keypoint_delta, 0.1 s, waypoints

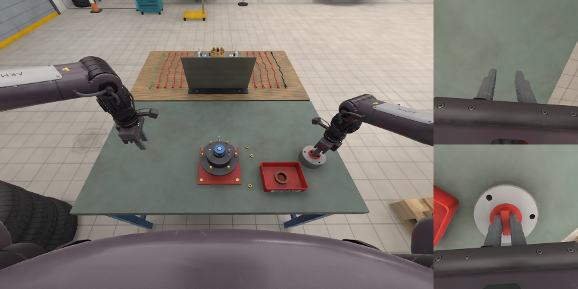R 470 625 384, 0 100 -1, 76 1 65, 13. L -288 494 350, 0 100 0, 9 0 -100, 30. Base. Head 0 55. Camera 687, 0 82 57, 100 0 0

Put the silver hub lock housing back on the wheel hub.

R498498500510500509491500492 L499500500501500501501500501 E501500
